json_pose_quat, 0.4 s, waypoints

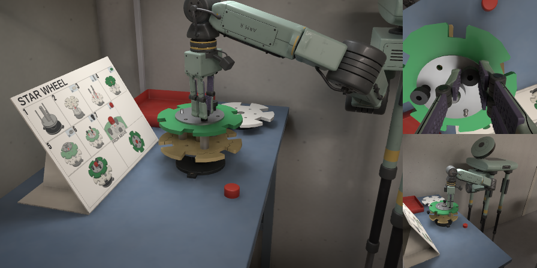R 635 273 1041, 0 0 -100, 42 91 0, 25. Base. Camera 371 1198 1380, 26 -88 -39, -96 -28 -1
{"arm": {"position": [0.635, 0.273, 1.041], "rotation": [0.001, -0.215, -0.977, 0.000], "gripper": 0.025}, "base": [0.000, 0.000, 0.000]}

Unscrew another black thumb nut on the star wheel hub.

{"arm": {"position": [0.635, 0.273, 1.043], "rotation": [0.001, -0.422, -0.907, 0.000], "gripper": 0.040}}
